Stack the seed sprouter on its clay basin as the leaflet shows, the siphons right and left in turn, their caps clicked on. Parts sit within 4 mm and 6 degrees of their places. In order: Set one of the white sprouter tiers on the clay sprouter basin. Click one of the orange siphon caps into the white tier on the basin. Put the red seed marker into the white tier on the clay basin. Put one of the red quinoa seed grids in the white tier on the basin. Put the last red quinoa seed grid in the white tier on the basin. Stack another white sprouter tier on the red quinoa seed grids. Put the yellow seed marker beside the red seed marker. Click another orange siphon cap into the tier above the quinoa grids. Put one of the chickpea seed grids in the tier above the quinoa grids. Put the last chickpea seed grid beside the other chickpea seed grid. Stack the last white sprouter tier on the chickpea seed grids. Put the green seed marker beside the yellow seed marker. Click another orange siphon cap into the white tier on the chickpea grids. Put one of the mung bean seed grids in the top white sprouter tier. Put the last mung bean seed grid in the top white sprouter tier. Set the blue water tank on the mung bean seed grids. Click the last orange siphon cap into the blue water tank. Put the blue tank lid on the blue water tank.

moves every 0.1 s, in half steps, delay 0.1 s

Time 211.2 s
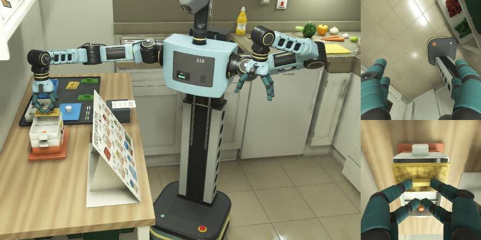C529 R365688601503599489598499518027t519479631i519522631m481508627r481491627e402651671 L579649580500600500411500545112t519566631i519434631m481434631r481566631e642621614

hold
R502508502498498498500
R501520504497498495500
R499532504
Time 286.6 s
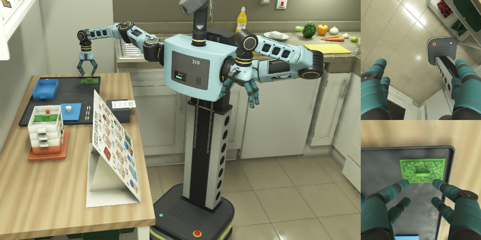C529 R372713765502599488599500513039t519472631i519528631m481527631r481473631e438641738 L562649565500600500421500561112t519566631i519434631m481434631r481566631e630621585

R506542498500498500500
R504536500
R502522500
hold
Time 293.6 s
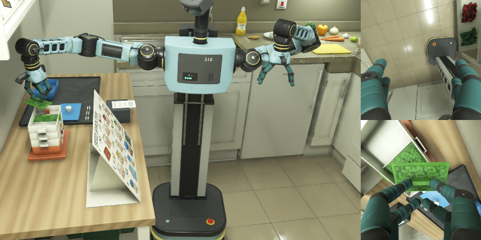C529 R362674602504599513408498539027t519479631i519522631m481509627r481492627e401636657 L607649610500600500400500506112t519566631i519434631m481434631r481566631e651621666

R532504424498428499500e504538435
R527504437498438499500e506520448 Le499500502
R521516454500456500500
R515524467500472500500
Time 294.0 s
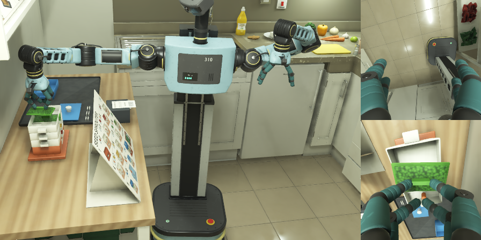C529 R367675588499599514400500495027t519479631i519522631m481509627r481492627e401643645 L607649610500600500400500506112t519566631i519434631m481434631r481566631e652621666

R508524484
hold
hold
hold
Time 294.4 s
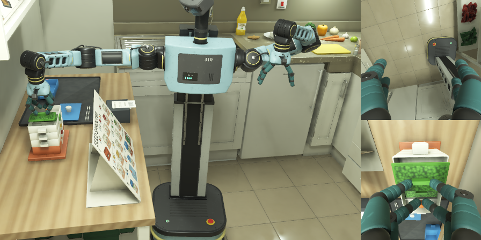C529 R368679583497599514402500483027t519479631i519522631m481509627r481492627e402644643 L607649610500600500400500506112t519566631i519434631m481434631r481566631e651621666

hold
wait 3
R502498504
hold
hold
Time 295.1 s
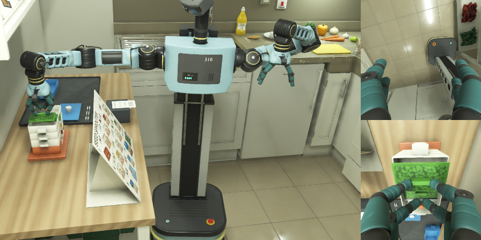C529 R368679584497599514402500483027t519479631i519522631m481509627r481492627e402644643 L607649610500600500400500506112t519566631i519434631m481434631r481566631e651621666

hold
R502506501497500501500
R502518501495498501500
R503532502
R502540504i500484495
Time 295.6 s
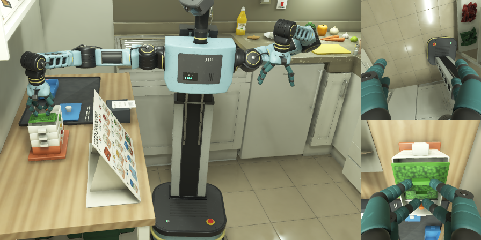C529 R369680583497599513402499482027t519479631i519522631m481509627r481492627e402644644 L607649610500600500400500506112t519566631i519434631m481434631r481566631e651621666

R502542504
R501540503
R501534503
R501528503t500507498i500488496
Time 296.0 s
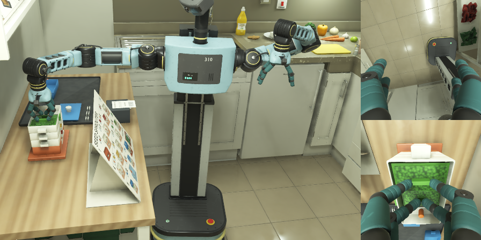C529 R369687584497599512402499482027t519479631i519522631m481509627r481492627e401644646 L607649610500600500400500506112t519566631i519434631m481434631r481566631e651621666

R502518504t500502500i500496499
Rt500499500i500501500m500501500r500499500
Rt500497500i500503500m500503500r500497500
R502498501t500495500i500505500m500506501r500494501
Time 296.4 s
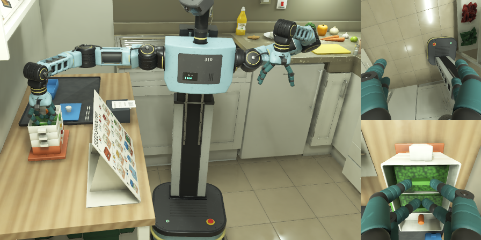C529 R369691584497599512402499482029t519478631i519523631m481509627r481492627e401644647 L607649610500600500400500506112t519566631i519434631m481434631r481566631e651621666

Rt500493500i500506500m500513503r500486503
Rt500497500i500503500m500513503r500486503
Rm500511503r500488503
Ri500499500r500492502
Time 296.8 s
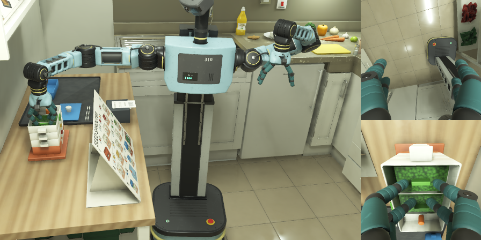C529 R369691584497599512402499482040t519472631i519528632m481520630r481481629e401644647 L607649610500600500400500506112t519566631i519434631m481434631r481566631e651621666

Rm500504501
hold
Rm500502500
Rr500499500
hold
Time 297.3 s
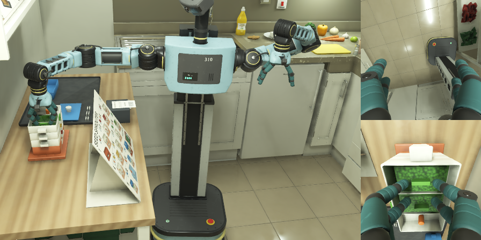C529 R369691583497599512402499482039t519472631i519527632m481527631r481473631e401644647 L607649610500600500400500506112t519566631i519434631m481434631r481566631e651621666

hold
Rt500505500i500494500m500495500r500505500
hold
Rt500505500i500494500m500495500r500505500
Rt500505500i500495500m500495500r500505500
Rt500502499i500495498m500497499r500503499
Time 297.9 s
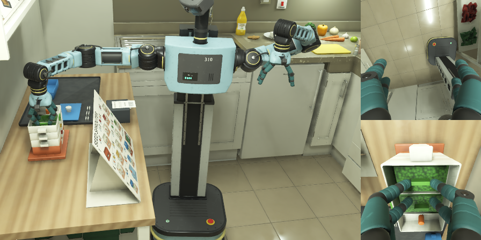C529 R369691584497599512402499482030t519477631i519523632m481523631r481477631e401644647 L607649610500600500400500506112t519566631i519434631m481434631r481566631e651621666

Rt500505498i500490497m500493498r500507498
R502498501
R505498499t500507498i500490497m500494498r500506498
R507498497t500503500i500495499m500499500r500501500
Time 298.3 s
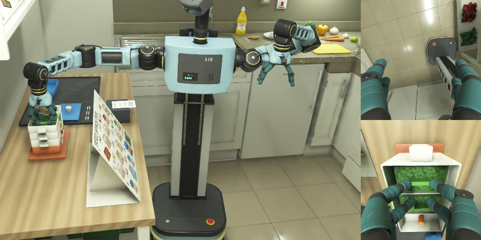C529 R369691583497599512402499482028t519478631i519522631m481517630r481483630e401644647 L607649610500600500400500506112t519566631i519434631m481434631r481566631e651621666

Rt500499500i500501500m500504501r500496501
Rt500497500i500502500m500507501r500493501
Rt500495500i500504500m500508501r500492501
Ri500504500
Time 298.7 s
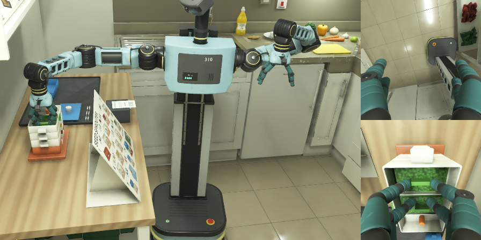C529 R369691583497599512402499482031t519476631i519523631m481518630r481482630e401644646 L607649610500600500400500506112t519566631i519434631m481434631r481566631e651621666

Rt500498500i500504500m500505500r500494500
Rm500504501
Ri500501500m500504501r500496501
hold
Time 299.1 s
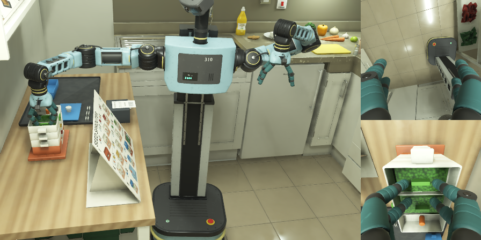C529 R369691583497599512402499482038t519473631i519527632m481524631r481475630e401644646 L607649610500600500400500506112t519566631i519434631m481434631r481566631e651621666

hold
R501480503m500501500
R501460503t500494500i500505500m500506500r500494500
R500434507t500482500i500517500m500518500r500482500
R497420517498508499500t500472500i500529500m500529500r500471500
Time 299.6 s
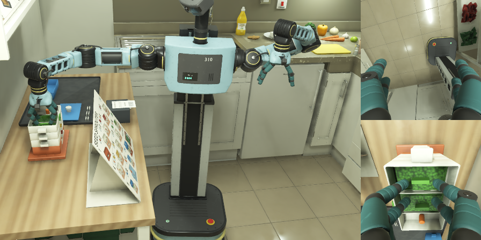C529 R369689583497599512402499482040t519471631i519528632m481528631r481472631e401644646 L607649610500600500400500506112t519566631i519434631m481434631r481566631e651621666

R490432540497538501500t500466498i500536498m500536498r500464498
R480456567496574502500t500474497i500528497m500528497r500472497
R471482595496604502500e495478574
R465500612496622502500e501476592
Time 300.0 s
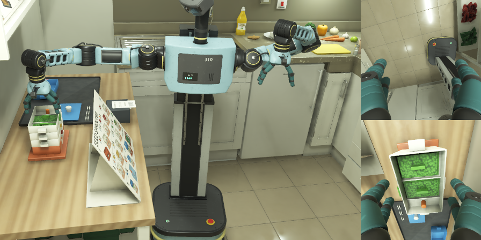C529 R368679587498599511400498497111t518435630i519563631m481563631r481437631e401642648 L607649610500600500400500506112t519566631i519434631m481434631r481566631e651621666

R463508623496630502500m500503499e505476596
R463512627496634502500e512476601
R462512629496634502500e519478600
R462510629495634504500e524482599
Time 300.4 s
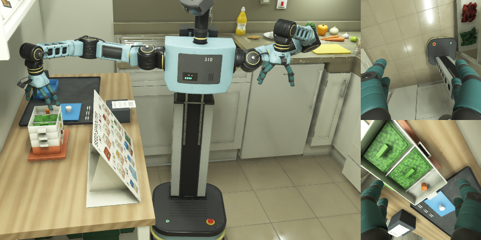C529 R362679605503600508420498559111t518430629i519569629m481570629r481430629e402638663 L607649610500600500400500506112t519566631i519434631m481434631r481566631e651621666

R462512629495634504500e525488590
R463516627495634504500
R463530627496634502500
R463544627498634503500
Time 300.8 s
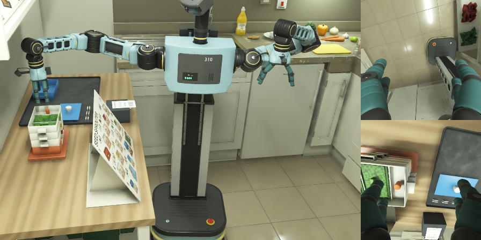C529 R356681624505600502479499598111t518430629i519569629m481570629r481430629e405636678 L607649610500600500400500506112t519566631i519434631m481434631r481566631e651621666

R461564626500634504500e528504562
R462580624502634504500e528514554
R463590623504632505500
R466592617504626505500
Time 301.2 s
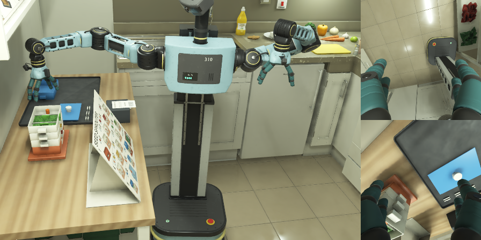C529 R349690643503600498549500587111t518430629i519569629m481570629r481430629e410636688 L607649610500600500400500506112t519566631i519434631m481434631r481566631e651621666

R471576597504604505500
R481556573503578502500
R489532545503546502500
R495516523502524501500
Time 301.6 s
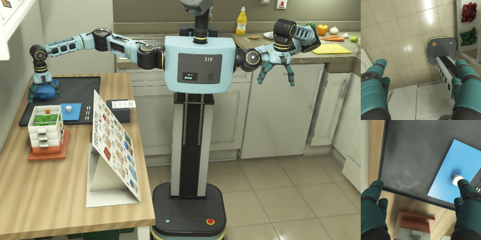C529 R344703659501600499590500544111t518430629i519569629m481570629r481430629e412638693 L607649611500600500400500506112t519566631i519434631m481434631r481566631e651621666

hold
hold
hold
R501498498
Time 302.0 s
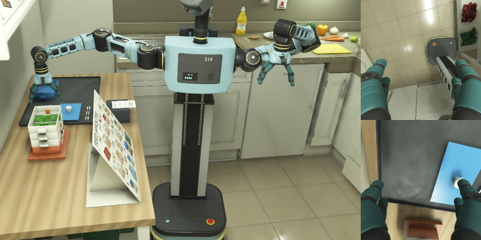C529 R343705662500600499594500534111t518430629i519569629m481570629r481430629e412639693 L607649611500600500400500506112t519566631i519434631m481434631r481566631e651621666

B499500499
B492496493
B479490481
B464485467
B453481457
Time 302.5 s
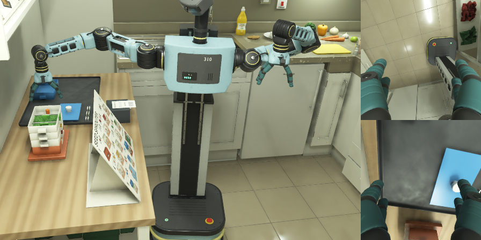C529 R342704668500600500595500532111t518430629i519569629m481570629r481430629e411638699 L604649610500600501400500508112t519566631i519434631m481434631r481566631e649621667

B449479454
R500500504 B451480456
B459483463
B473488474
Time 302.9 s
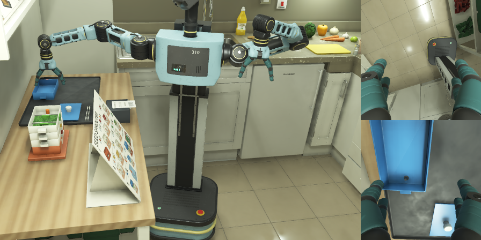C529 R334706715501600499598500520111t518430629i519569629m481570629r481430629e407639734 L586648625500600500402500521112t519566631i519434631m481434631r481566631e639621671

B488495488
hold
hold
hold
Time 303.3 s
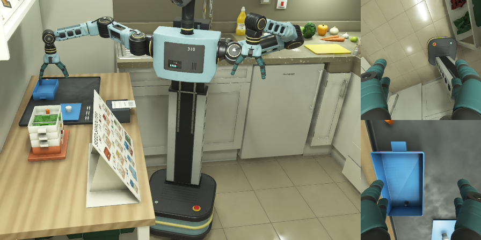C529 R333705730500600499599500515111t518430629i519569629m481570629r481430629e407638747 L581649628500600500403500526112t519566631i519434631m481434631r481566631e636621673

hold
hold
hold
hold
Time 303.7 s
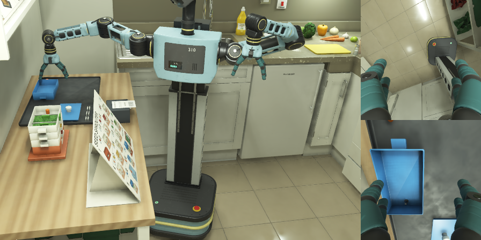C529 R333705730500600499599500516111t518430629i519569629m481570629r481430629e407638747 L581649628500600500403500525112t519566631i519434631m481434631r481566631e636621673

hold
R491500501
R478502507
R457504512
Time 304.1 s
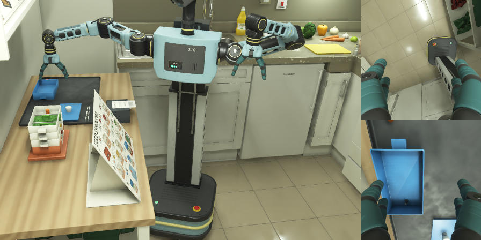C529 R333705730500600499599500516111t518430629i519569629m481570629r481430629e407639746 L581649628500600500403500525112t519566631i519434631m481434631r481566631e636621673

R441508517502500501500
R439508516
R448506513
hold
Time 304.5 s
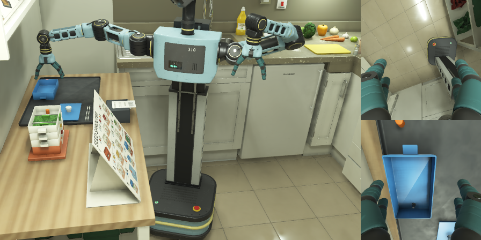C529 R325706732501600499599499515111t518430629i519569629m481570629r481430629e400641739 L581649628500600500403500525112t519566631i519434631m481434631r481566631e636621673

hold
R495498502
hold
hold
